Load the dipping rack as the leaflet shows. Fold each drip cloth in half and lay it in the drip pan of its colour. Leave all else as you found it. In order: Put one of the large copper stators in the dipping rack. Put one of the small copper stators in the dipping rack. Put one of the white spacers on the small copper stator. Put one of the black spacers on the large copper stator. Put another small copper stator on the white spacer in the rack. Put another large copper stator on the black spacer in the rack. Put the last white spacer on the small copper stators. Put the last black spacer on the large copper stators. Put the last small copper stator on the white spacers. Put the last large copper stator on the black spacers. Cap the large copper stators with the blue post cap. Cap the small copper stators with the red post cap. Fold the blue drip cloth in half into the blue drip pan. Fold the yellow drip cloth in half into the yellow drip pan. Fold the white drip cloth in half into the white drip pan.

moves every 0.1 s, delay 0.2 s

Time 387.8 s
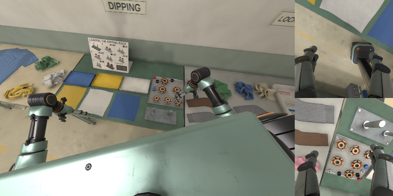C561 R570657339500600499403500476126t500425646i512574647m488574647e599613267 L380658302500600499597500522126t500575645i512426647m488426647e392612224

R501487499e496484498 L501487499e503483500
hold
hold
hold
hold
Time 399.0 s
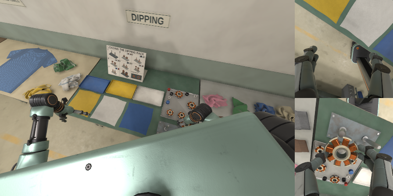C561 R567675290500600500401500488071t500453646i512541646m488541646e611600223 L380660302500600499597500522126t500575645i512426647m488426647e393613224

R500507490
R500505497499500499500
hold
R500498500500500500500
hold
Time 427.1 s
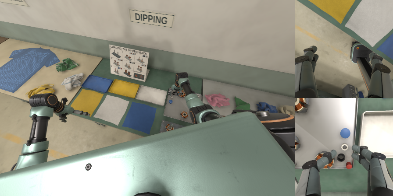C562 R562699369499600498404500526035t500474645i512526646m488526646e565615294 L380660302500600499597500522126t500575645i512426647m488426647e393613224

R500512499
R500505498
R501501498500500500500
hold
hold
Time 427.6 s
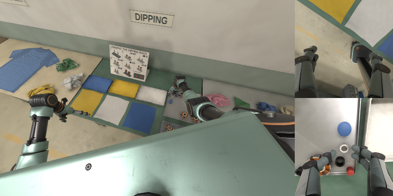C562 R562707370499600499404500527037t500472645i512527647m488527647e563613298 L380660302500600499597500522126t500575645i512426647m488426647e393613224

R500499499
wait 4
R500499500
hold
R500498500
hold
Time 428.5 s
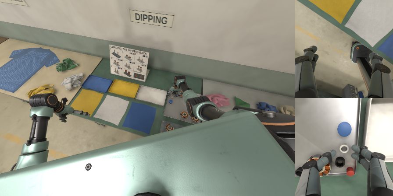C562 R562707370499600499404500527037t500472645i512527647m488527647e563612299 L380660302500600499597500522126t500575645i512426647m488426647e393613224

hold
R501505498
R501510497
R501513498
R500513499501500500500
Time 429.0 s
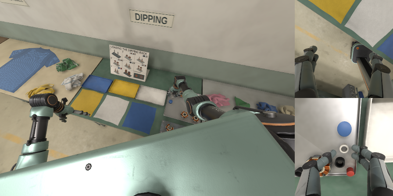C562 R562709370499600499404500527037t500472645i512527647m488527647e562611300 L380660302500600499597500522126t500575645i512426647m488426647e393613224

R500508500
hold
hold
hold
hold
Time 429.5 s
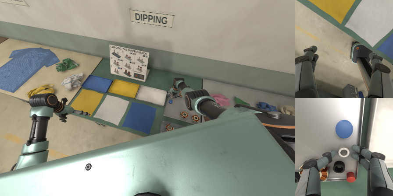C562 R562713370499600500404499527037t500472645i512527647m488527647e561607305 L380660302500600499597500522126t500575645i512426647m488426647e393613224

hold
R501498498
hold
hold
hold
Rt500505500i500495500m500495500
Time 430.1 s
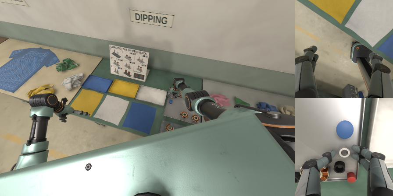C562 R562713370499600500404500527037t500472645i512527647m488527647e561608304 L380660302500600499597500522126t500575645i512426647m488426647e393613224

hold
Rt500505500i500495500m500495500
Rt500505500i500495500m500495500
Rt500505500i500495500m500495500
Rt500505500i500495500m500495500
Rt500505500i500495500m500495500
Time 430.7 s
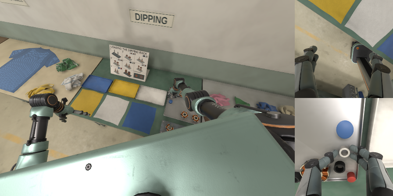C562 R562713370499600499404500527025t500479645i512521647m488521647e561608304 L380660302500600499597500522126t500575645i512426647m488426647e393613224

Rt500499500i500499500m500495500
Rt500503499i500498499m500498499
Rt500507497i500495498m500496498
Rt500511496i500493497m500495497
Rt500508497i500495498m500496498
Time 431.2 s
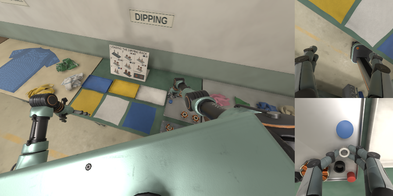C562 R562713370499600500404500527020t500481646i512518647m488517647e561608304 L380660302500600499597500522126t500575645i512426647m488426647e393613224

Ri500494498m500495498
R500496498t500508497
R501492498
R501486498i500493498m500494498
R501478499
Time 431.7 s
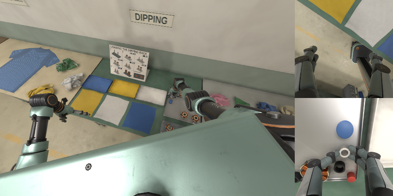C562 R562712370499600500404500527018t500482645i512518646m488517646e562610302 L380660302500600499597500522126t500575645i512426647m488426647e393613224

R500471497
R499466492500498500500t500509497i500492498m500493498
R497464485500496500500t500510497m500492498
R494467473500493500500
R492472462499491500500
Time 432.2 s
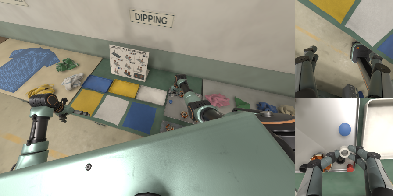C562 R562699368500600500403500525017t500482645i512518646m488517646e567618289 L380660302500600499597500522126t500575645i512426647m488426647e393613224

R491478454499490500500t500510496i500491497
R492481453500490500500
R492482451499490501500
R491481452499490501500
R490481453499490500500
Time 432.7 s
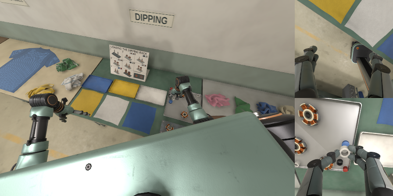C561 R557686348500600500400500509017t500483645i512518647m488517646e573625267 L380660302500600499597500522126t500575645i512426647m488426647e393613224

R490481453499490500500
R489482453499490500500
R488483452500490500500
R489487452500491500500
R490491451499491500500
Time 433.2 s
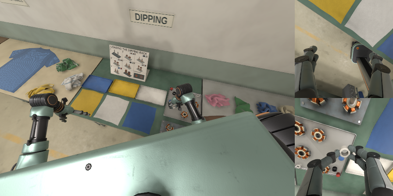C561 R552676324500600500400500491017t500483645i512518647m488517646e574627245 L380660302500600499597500522126t500575645i512426647m488426647e393613224

R490496452499491500500
R490500453499492500500
R492504462
R495506471
R498508484
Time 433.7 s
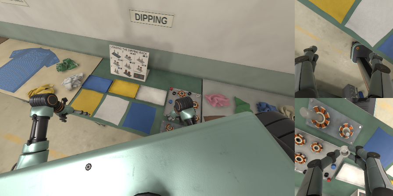C561 R546674300500600499403500476017t500483645i512518647m488517646e563623221 L380660302500600499597500522126t500575645i512426647m488426647e393613225

R500508494
R501506499
hold
hold
hold
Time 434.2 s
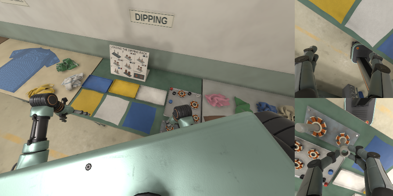C561 R545677294500600499403500476017t500483645i512518647m488517646e561621216 L380660302500600499597500522126t500575645i512426647m488426647e393613225

hold
hold
hold
R501500500
hold
hold
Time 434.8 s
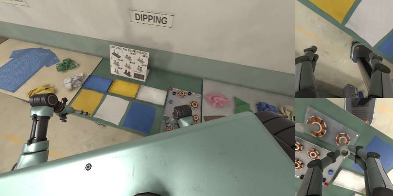C561 R545677294500600499403500476017t500483645i512518647m488517646e561621216 L380660302500600499597500522126t500575645i512426647m488426647e393613225

hold
R502501499
R503502499
R505503499501499501500
R505503499
R504504498
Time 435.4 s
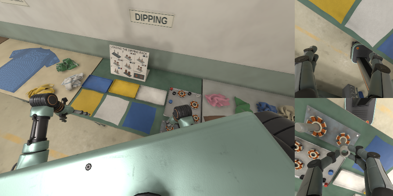C561 R545678294500600499403500476017t500483645i512518647m488517646e563621217 L380660302500600499597500522126t500575645i512426647m488426647e393613225

R502503499
R501503499
R500504499
R500504499
R501504499
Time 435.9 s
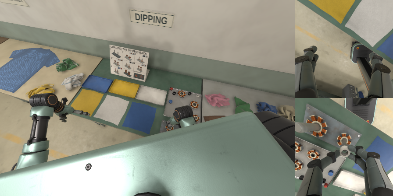C561 R546680294499600500403499475017t500483645i512518647m488517646e565620216 L380660302500600499597500522126t500575645i512426647m488426647e393613225

R501504500
R501505499
R501505499
R501506499
R501506500
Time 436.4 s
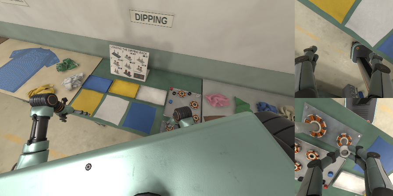C561 R546683294499600500403499475017t500483645i512518647m488517646e564620216 L380660302500600499597500522126t500575645i512426647m488426647e393613225

R501505500
R501505499
R501505499
R501505499
R501505499
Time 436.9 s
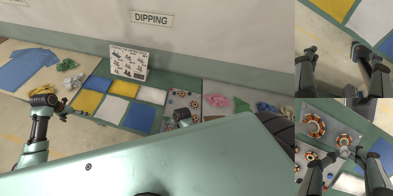C561 R546686294500600500403499475017t500483645i512518647m488517646e565621217 L380660302500600499597500522126t500575645i512426647m488426647e393613225

R501505499
R500505499
R500505499
R500505499
R501505499
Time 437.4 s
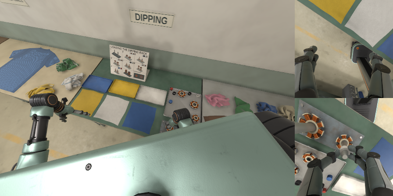C561 R546689294500600500403499475017t500483645i512518647m488516646e564621217 L380660302500600499597500522126t500575645i512426647m488426647e393613225

R501505499
R501506499
R501506499
R501505499
R501505499
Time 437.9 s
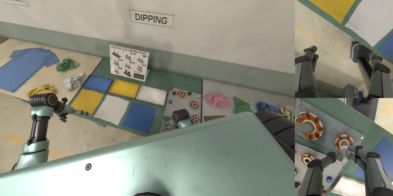C561 R546692294499600500403499475017t500483645i512517647m488516646e564621217 L380660302500600499597500522126t500575645i512426647m488426647e393613225

R500506499
R500506499
R500505499
R501505499
R500505499
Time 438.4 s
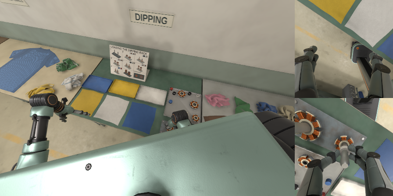C561 R546695294500600500403499475017t500483645i512517647m488516646e564621218 L380660302500600499597500522126t500575645i512426647m488426647e393613225

R500505498
R500505499
R501506499
R501506499
R501506499
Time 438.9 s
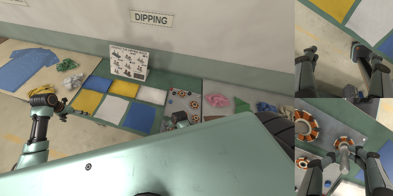C561 R546698294500600500403499475017t500483645i512517646m488516646e564621218 L380660302500600499597500522126t500575645i512426647m488426647e393613225

R501505500
R501505500
R501505500
R500505499
R500506499
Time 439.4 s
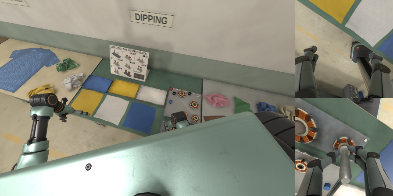C561 R546701294499600499403499475017t500483645i512517646m488516646e564622219 L380660302500600499597500522126t500575645i512426647m488426647e393613225

R501506499
R501499499
hold
hold
hold
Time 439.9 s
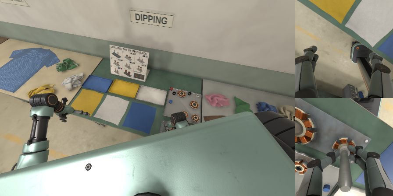C561 R546702294499600500403499475017t500482645i512517646m488516646e564622220 L380660302500600499597500522126t500575645i512426647m488426647e393613225

hold
hold
Rt500508498i500493498m500494498
Rt500503499i500497499m500497499
Rt500499500i500501500m500501500
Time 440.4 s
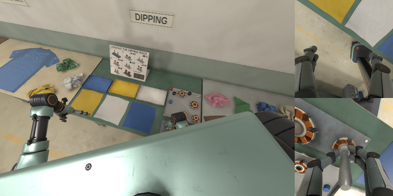C561 R546702294499600500403499475017t500482645i512517646m488516646e564622219 L380660302500600499597500522126t500575645i512426647m488426647e393613225

Rt500498500i500502500m500502500
Rt500497500i500503500m500503500
Rt500496500i500504500m500504500
Rt500490500i500510500m500511500
R500496500
R500491499500500499500
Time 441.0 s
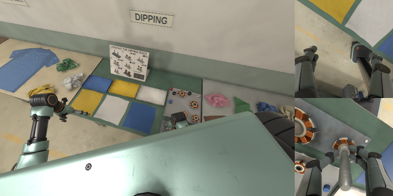C561 R546703294499600500403499475028t500476645i512522647m488521646e564622219 L380660302500600499597500522126t500575645i512426647m488426647e393613225

R501482499
R501473499
R500462499
R500455499
R502453504499499500500
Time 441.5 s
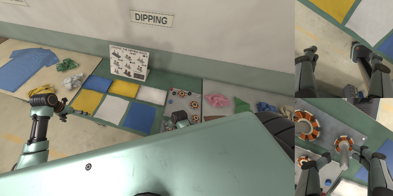C561 R546692294500600500403500475042t500470645i512529647m488529647e563621217 L380660302500600499597500522126t500575645i512426647m488426647e393613225

R504457512499498500500
R508471527500494500500
R511489539500491500500t500499500i500501500m500501500
R513499546499489500500
R513501548500489501500
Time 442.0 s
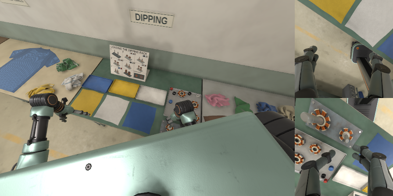C561 R548674305501600500405500468042t500470645i512529647m488529647e570624228 L380660302500600499597500522126t500575645i512426647m488426647e393613225

R513501549500488501500
R513502547500489500500t500499500i500501500m500501500
R513501545500489500500
R514501545501489500500i500501500m500501500
R514503545501489500500
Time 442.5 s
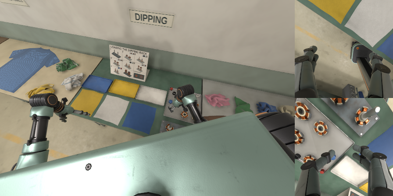C561 R555676329500600498414499449044t500469645i512530647m488530647e578626254 L380660302500600499597500522126t500575645i512426647m488426647e393613224

R514505546501489500500t500499500i500501500m500501500
R513507547501488500500
R513509546501488500500
R513510544501489500500
R513511543501489500500
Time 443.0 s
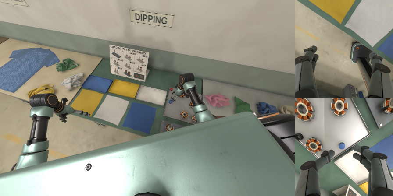C562 R561679353500600499426499433046t500468645i512531647m488531647e576622275 L380660302500600499597500522126t500575645i512426647m488426647e393613224

R512511543501489500500
R510512542501490500500
R509511537501494499500
R508510530
R505507520
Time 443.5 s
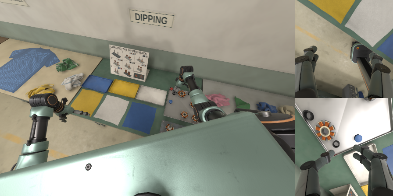C562 R567685376500600499439499421046t500468645i512531647m488531647e570613297 L380660302500600499597500522126t500575645i512426647m488426647e393613224

R504503512
R502501505
R501499501500500500500
hold
hold
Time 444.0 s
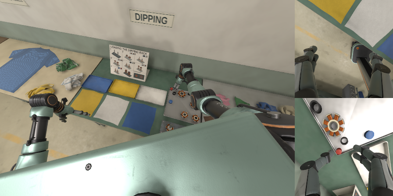C562 R569688382501600499439500421046t500468645i512531647m488531647e567606305 L380660302500600499597500522126t500575645i512426647m488426647e393613224

hold
hold
R501499498
R500499497
hold
hold
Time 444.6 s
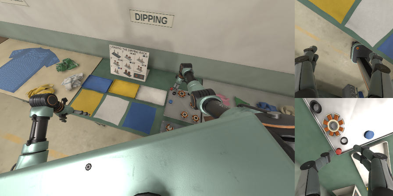C562 R569688382501600499439500421046t500468645i512531647m488531647e568606305 L380660302500600499597500522126t500575645i512426647m488426647e393613224

hold
R501500499 L500501499
R501506499e500506501 L500507499e501508502
R500515499e500516501 L501515499e501517502
R500523499e499521502 L501522499e501524502
R500526499e498520503 L500526499e503525502
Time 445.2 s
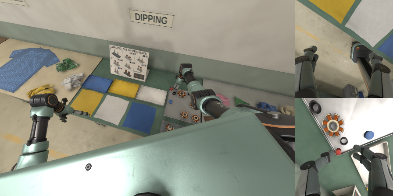C562 R569688382501600499439500421046t500468645i512531647m488531647e567608305 L380661302500600499597500522126t500575645i512426647m488426647e393615224

R501526499e498520503 L500526499e503524502
R500522499e499520502 L501523499e502523502
R500519499e500521501 L501519499e501522502
R500516499e501523499 L501516499e499521502
R501508499e501516499 L500508499e498514502
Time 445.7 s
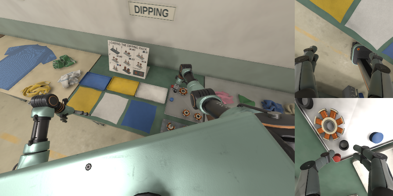C562 R569689382501600499439500421046t500468645i512531647m488531647e567607305 L380662302500600499597500522126t500575645i512426647m488426647e394615224

hold
hold
hold
hold
R500501499
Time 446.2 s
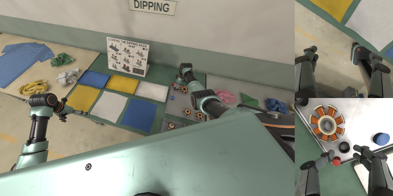C562 R569687382501600499439500421046t500468645i512531647m488531647e568606305 L380660302500600499597500522126t500575645i512426647m488426647e393613224

R500503499
R500507498
R500509498
R501511498
R501511498
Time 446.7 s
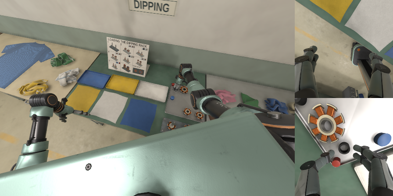C562 R569690382501600499439500421046t500468645i512531647m488531647e567606306 L380660302500600499597500522126t500575645i512426647m488426647e393613224

R500508498501500500500
R500504499
hold
R500499499
hold
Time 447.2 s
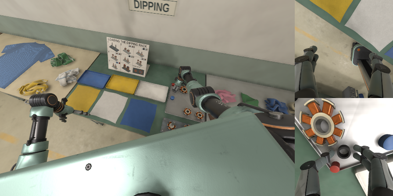C562 R569694382501600500439500421046t500468645i512531647m488531647e566604308 L380660302500600499597500522126t500575645i512426647m488426647e393613224

hold
Rt500504500i500496500m500496500
Rt500505500i500495500m500495500
Rt500505500
Rt500505500i500495500m500495500
Rt500505500i500495500m500495500
Rt500505500i500495500m500495500
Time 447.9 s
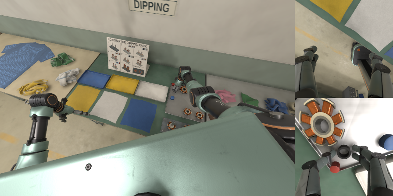C562 R569694382501600500439500421037t500472645i512527647m488527646e566604308 L380660302500600499597500522126t500575645i512426647m488426647e393613224

Rt500505500i500495500m500495500
Rt500505500i500495500m500495500
Rt500499500i500500499m500499500
Rt500504499i500497499m500497499
Rt500508497i500494498m500495498
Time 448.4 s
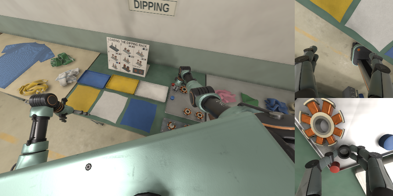C562 R569694382501600500439500421027t500477646i512522647m488521647e566604308 L380660302500600499597500522126t500575645i512426647m488426647e393613224

Rt500512496i500492498m500493498
Rm500493498
Ri500492498m500492498 L500498499
R500494498e499492503 L500494499e501495502
R500486498e499484503 L500486499e501487502
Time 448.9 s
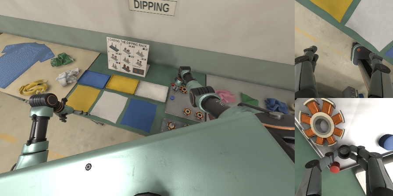C562 R569694382501600500439500421025t500479645i512521646m488521646e566604308 L380660302500600499597500522126t500575645i512426647m488426647e393613224

R500477499e499478502 L501478499e501480502
R501472498e501479499 L501473498e499478502
R501471498e502480498 L500471498e498477502
R501475498e500478500 L500475499e500478502
R500477499e499476503 L501478499e501479502
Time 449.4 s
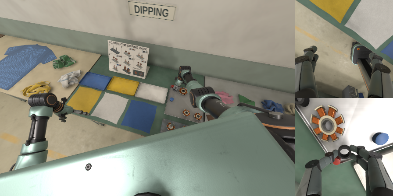C562 R569693382501600500439500421025t500479645i512521646m488521646e566605307 L380658302500600499597500522126t500575645i512426647m488426647e392613224

R500480499e498475504 L501481499e503481502
R500485499e497473507 L500485499e504483502
hold
hold
hold
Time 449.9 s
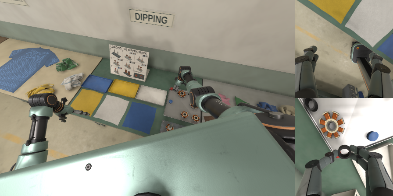C562 R569695382501600500439500421025t500479645i512521646m488521646e565604308 L380660302500600499597500522126t500575645i512426647m488426647e393613224

hold
hold
R501497494500501500500
R502495489500502500500
R502492481500505500500
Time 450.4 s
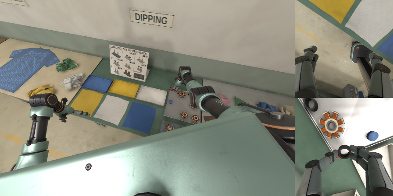C562 R569694381501600500439500421025t500479645i512521646m488521646e566605307 L380660302500600499597500522126t500575645i512426647m488426647e393613224

R502489474500507500500
R502487465500509501500
R502484459500511501500
R502483455500512500500
R503483453500512500500
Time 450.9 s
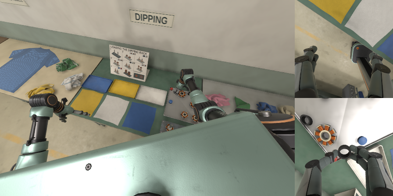C562 R570689367500600500429500430025t500479645i512521646m488521646e575617288 L380660302500600499597500522126t500575645i512426647m488426647e393613224

R503484452499513501500
R504485452499513501500
R504487453499513500500
R504488450499513500500
R504490449499513501500
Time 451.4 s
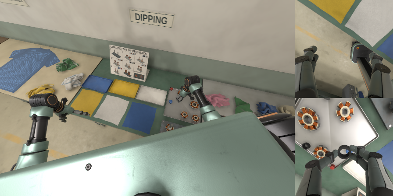C561 R571681343501600500415500448025t500479645i512521646m488520646e588620265 L380660302500600499597500522126t500575645i512426647m488426647e393613224

R505492451500513501500
R505492451500513500500
R504491450499513500500
R503493451499512501500
R502495451499512501500
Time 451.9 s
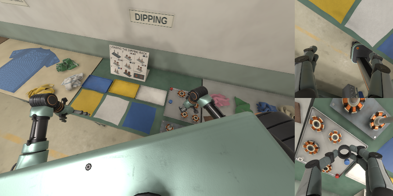C561 R573677318501600500405501469025t500479645i512521646m488520646e606611246 L380660302500600499597500522126t500575645i512426647m488426647e393613224

R502497456500511501500
R502497464500510500500
R502498475500507500500
R501499485499504500500
R501500492
